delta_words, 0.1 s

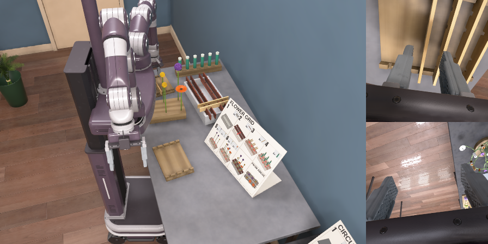R -175 867 643, 5 94 -35, 99 0 14, 94. L -179 1339 1694, 0 100 0, -92 0 -40, 40. Base. Camera 1442, 0 72 69, 100 0 0

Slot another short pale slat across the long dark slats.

R right 0 L right 1 down 25 near 2 close 17 B500500500
